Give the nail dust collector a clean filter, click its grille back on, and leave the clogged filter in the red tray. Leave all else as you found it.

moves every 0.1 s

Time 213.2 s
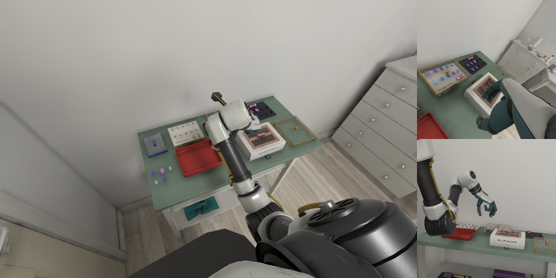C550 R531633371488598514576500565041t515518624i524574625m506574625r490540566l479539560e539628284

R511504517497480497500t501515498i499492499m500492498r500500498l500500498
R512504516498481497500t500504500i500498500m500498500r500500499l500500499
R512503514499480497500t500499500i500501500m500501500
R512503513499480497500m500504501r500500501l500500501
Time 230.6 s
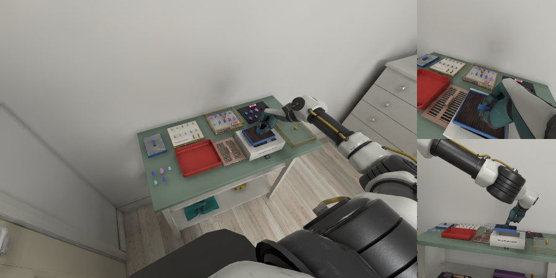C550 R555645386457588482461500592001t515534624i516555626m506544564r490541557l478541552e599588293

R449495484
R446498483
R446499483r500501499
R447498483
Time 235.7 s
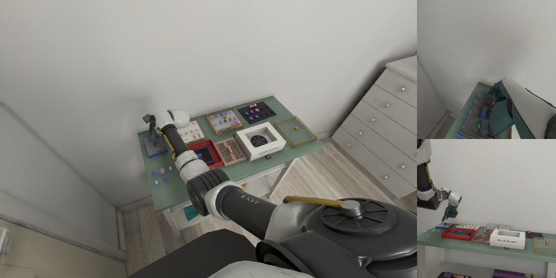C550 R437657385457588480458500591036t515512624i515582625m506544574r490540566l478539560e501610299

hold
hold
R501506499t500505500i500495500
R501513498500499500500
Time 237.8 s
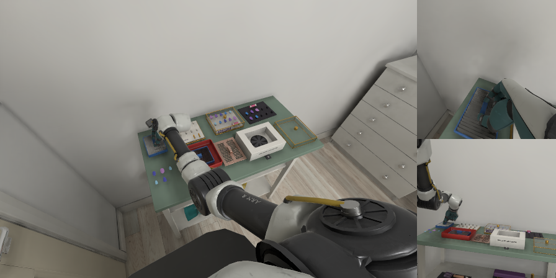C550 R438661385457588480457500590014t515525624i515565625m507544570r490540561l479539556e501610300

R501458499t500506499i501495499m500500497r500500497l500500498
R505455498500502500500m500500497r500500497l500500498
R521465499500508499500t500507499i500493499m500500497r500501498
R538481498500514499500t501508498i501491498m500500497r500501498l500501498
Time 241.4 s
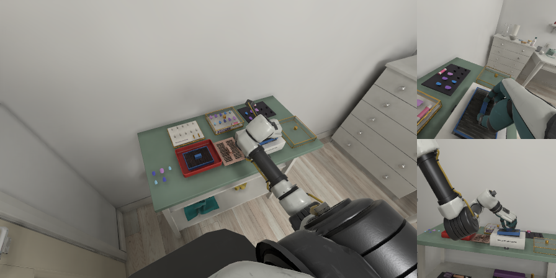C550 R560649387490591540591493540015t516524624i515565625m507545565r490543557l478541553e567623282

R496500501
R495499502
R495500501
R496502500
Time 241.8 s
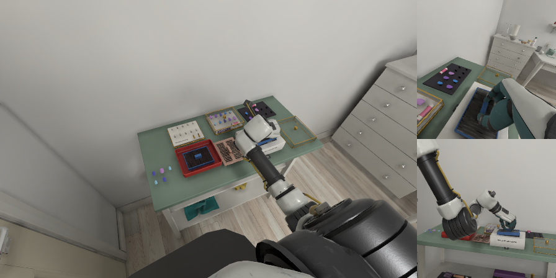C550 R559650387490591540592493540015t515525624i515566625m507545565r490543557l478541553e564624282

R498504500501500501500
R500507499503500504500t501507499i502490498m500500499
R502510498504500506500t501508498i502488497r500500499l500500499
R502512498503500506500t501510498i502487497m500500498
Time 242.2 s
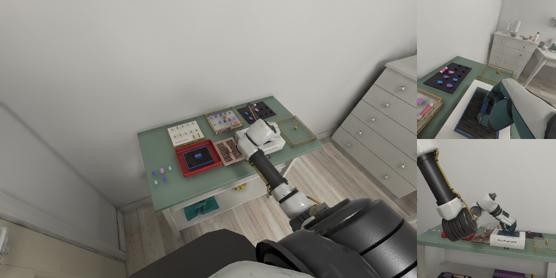C550 R559654387485589543592496539015t516525624i515566626m507545564r490543557l478541552e566624280

R502512498502500504500t501512497i502486496
R501511499501500502500t500507499i501491498r500501499l500501499
R500510499t500505499i501494499l501500500
R499507499m500500501r500500501
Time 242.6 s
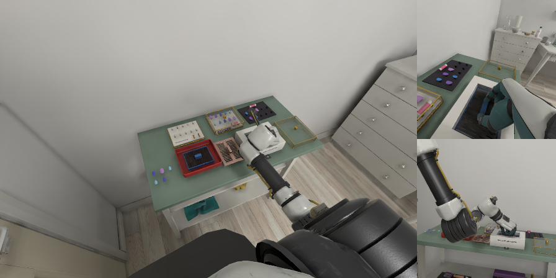C550 R560659387482588544592499539015t516525624i515566626m507545563r490543556l478542551e568624278

R500504499
Ri501493498m500500502l500500501
Rt500508499i501492498
Rt500509498i501491497m499500500r499500499
Rt500511497i501490497l500500499
Rt500509498i501492498m500500499r500500499
Rt500503500i501497500m501500500l501500500
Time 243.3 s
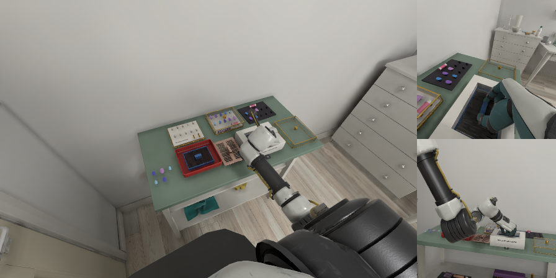C550 R560659387482588544592499539016t516524624i515566626m507545564r490543557l478541552e568624278

Rt500499500i500501500r501500501l500500501
R499499499t500496500i500503500m500500501r500500501
R499497500t500494500i500505500
R499486500t499490500i500513500m499499505r500499504l500500502
R499473500i500510500m500500506r500499505l501498505
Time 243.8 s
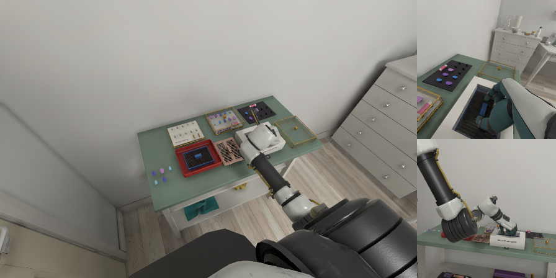C550 R560656387482588544592499539027t516517624i515575626m506544567r490542559l478541554e568624278

R499468499t499498500i500505500m500500506l501499503
R499472499m500500505r500500503l500500503
R499483499l500500502
Rm500500502r500500502
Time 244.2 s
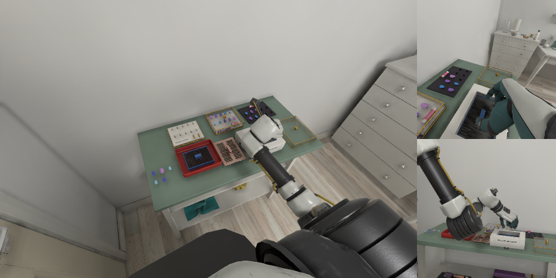C550 R560647387483588544592498539029t515516624i515577626m507544573r490542563l478540557e571622280

Rm500500501
Rr500499502l501500501
hold
Rt500497501i500504501m499500505
Rt500489501i503514501m499505523
Rt500479500i505521500m498525542l500499500
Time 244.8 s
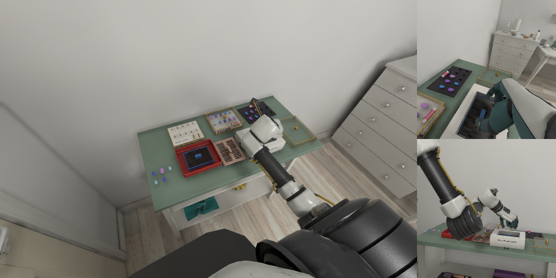C550 R560647387483588544592499539032t515514625i515579626m506543577r490541566l479540559e571621280

Rt500476498i506522498m499549543l500499501
Rt500482497i506516497m498553527
Rt500491498i504508498m503537508
Rm502519501
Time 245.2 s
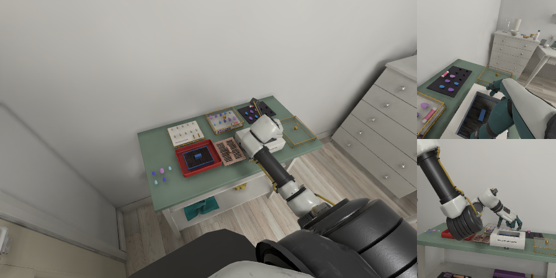C550 R560647387482588544592499539094t515490623i522604625m504594625r490540566l479539560e571621280

Rm502508500
hold
hold
R486497496496500498500t500516501i500486501m500489500
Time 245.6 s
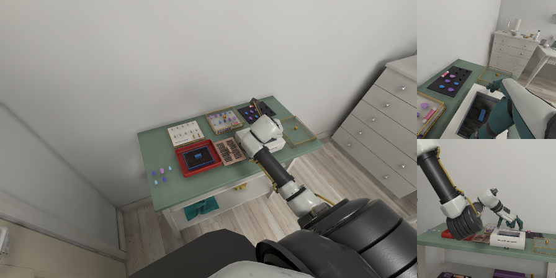C550 R560647387482588544592499539096t515488623i524606624m506606625r490540566l479539560e571621280

R470497492490500496500t500517501i500484501m500488500
R454497490486500494500t500515501i500487501m500488500
R446498488483500493500t500513500i500488500m500488500
R443498486481500493500t500515500i500488500m500488500
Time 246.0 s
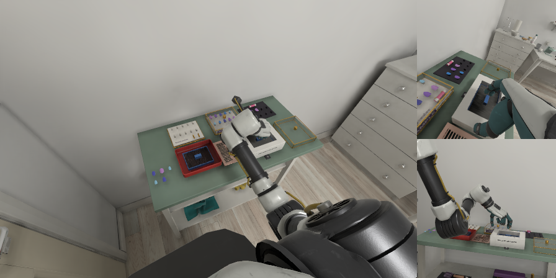C550 R544647382489595528592499539068t515507624i524588626m506591625r490540566l479539560e549627285

R445500486481500493500t500514500i500490500m500488500
R453511488484500494500i500490500m500488500
R464522490488500495500t500502500i500495500m500493500
R481528494493501497500t500502500i500495500m500495500
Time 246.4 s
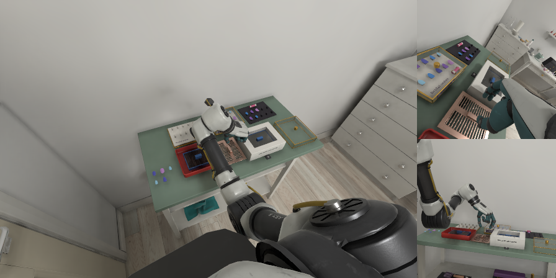C550 R526652377498600506592500539040t515520624i524575626m506576625r490540566l479539560e526625289

R493526497t500501500m500499500
R500515499500500500500t500506499i500496499m500497499r500500499l500500499
R501505498t500502500i500498500r499500500
Rt500499500i500501500m500498500r500500501l501500500
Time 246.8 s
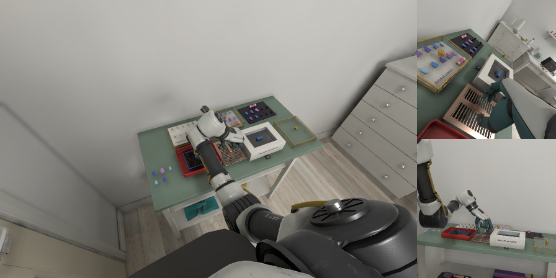C550 R524659376499600503592500539034t515523624i524571625m506573625r490540565l479539559e524625288

Rr500500501l500500501
R499499499t500504500i500495500m500496501
R499505499t500505500i500495500
R500511499i500495500m500495500
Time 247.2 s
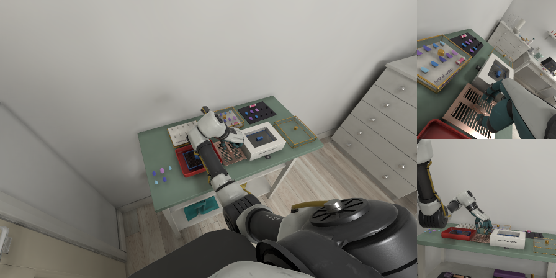C550 R524660376499600503592500539032t515523624i524570626m506571626r490540566l478539560e524625288

R500514498500501500500t500504500i500495500m500494500
R500512498t500504500i500495500m500494500
R500507498t500504500i500495500m500495500
Rt500504500i500494500m500494500
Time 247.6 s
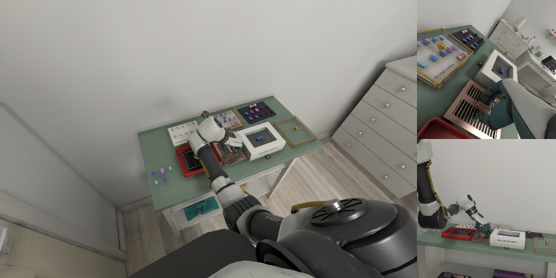C550 R524666376499600503592500538020t515529624i524564626m506564626r490540566l478539560e524626287

Rt500504500i500495500m500495500
Rt500504500i500494500m500494500
Rt500504500i500494500m500494500
Rt500504500i500496500m500494500
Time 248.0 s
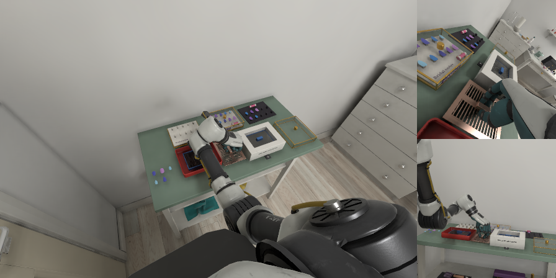C550 R525666376499600503592500538010t515533625i524557626m506558626r490540566l478539560e524626287

Rt499500500i500500499m500494500
Rt502524491i497487495m499489494r500500499l501500498
Rt506545474i495476488m498480486r500500497l501500497
Rt510557456i493469482m498472479
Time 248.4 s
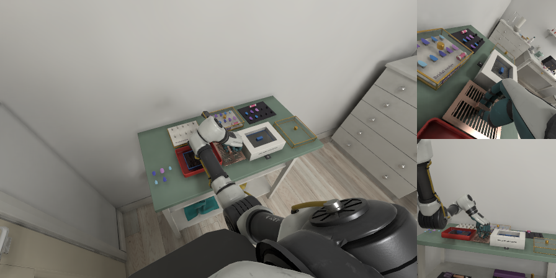C550 R524666376499600503592500538006t515534625i523555625m506555626r490540566l479539559e524626287

R499499499t510555457m498473480r500500497l501500497
Ri493469481m497472480r500500497
Rl501501498
Rr500500497l500500498
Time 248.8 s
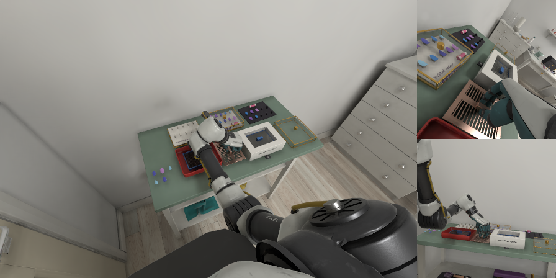C550 R524666376499600503593500538004t515535624i524555625m506555625r490540561l479539555e524626287

R499497499
R499485499i492469482r500500497l500500498
R500471499
R500458500
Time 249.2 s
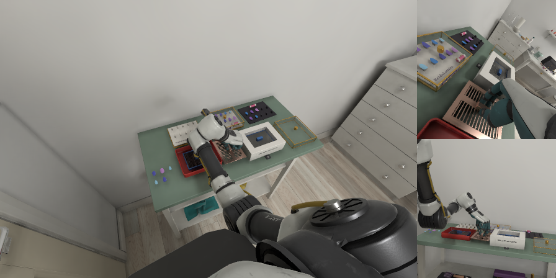C550 R524663376499600503593500538004t515535624i524555626m506555625r491540559l479539553e524625288

R501454500500499500500r499501498l500501499
R505461501500494500500
R509473502500488499500
R513486503500483499500t510554458i492468481r500501499l500501499
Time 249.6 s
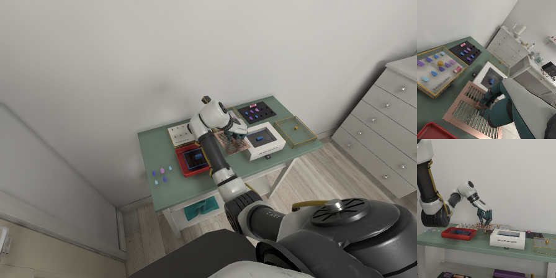C550 R526646376499600503589500546004t515535624i524555626m506555625r490541557l479540552e526625290

R514494504500481499500
R515498504500480498500
R515498504500480498500r500502499
R515498504500480499500
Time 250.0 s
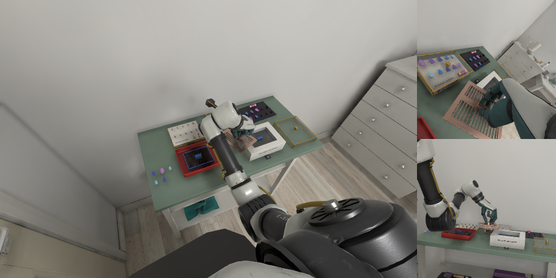C550 R532645379500600503573498568004t515535624i524555626m506555625r490542556l478541551e536626288

R515498504501480499500
R515498504501481499500
R515498504501481499500
R515497505501480499500
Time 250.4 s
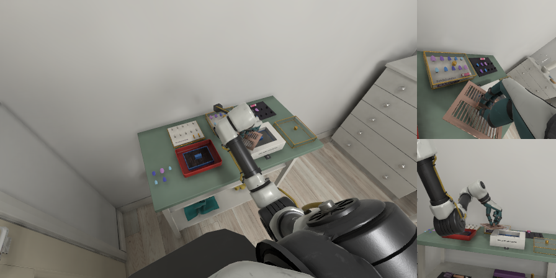C550 R539645381501600503551497586004t515535624i524555626m506555625r490543556l478541551e550626286

R515498504501480499500
R514498504501480499500
R514498504501481499500
R515498504501481500500
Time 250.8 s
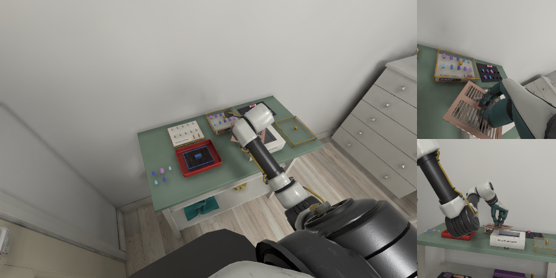C550 R544645383501600504528495596004t515535624i524555626m506555625r490543556l478541551e567622285

R515498505501480500500
R515498505501480499500
R515498505501481499500
R515498504501481500500
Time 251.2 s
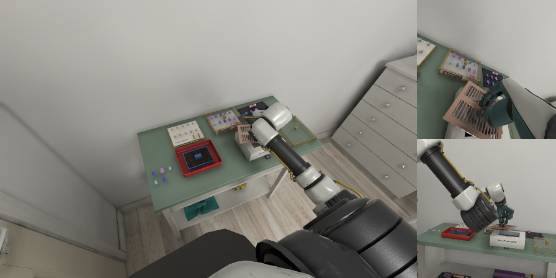C550 R551645385501600506497494600004t515535624i524555626m506555625r490543556l478541551e584611285

R515498504501480500500
R515498504501480500500
R514499504502481500500
R511503504501485500500
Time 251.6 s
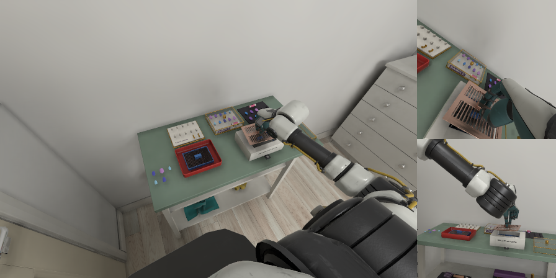C550 R557645387499600507470493595004t515535624i524555626m506555625r490543556l478541551e597597286

R507507502501490500500
R503505501501495500500
hold
hold
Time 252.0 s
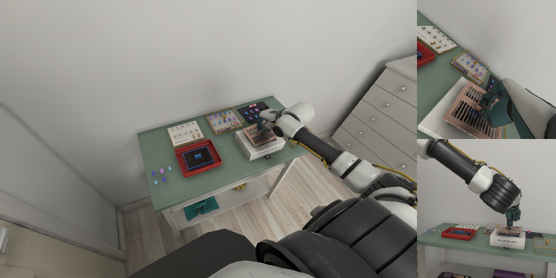C550 R559648388499600508461492592004t515535624i524555626m506555625r490543556l478541551e598595287

hold
R500499498499500503500
R501501498499500506500
R502502499499500505500
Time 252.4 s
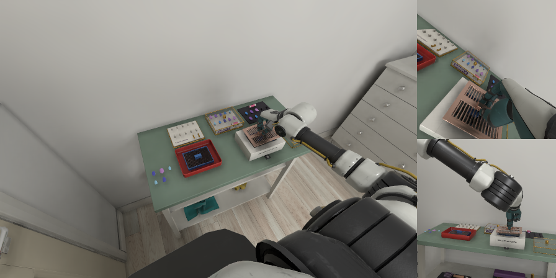C550 R560648388494600508461491592004t515535624i524555626m506555625r490543556l478541551e600593287

R501504499
R499504499
R498505499
R498504498
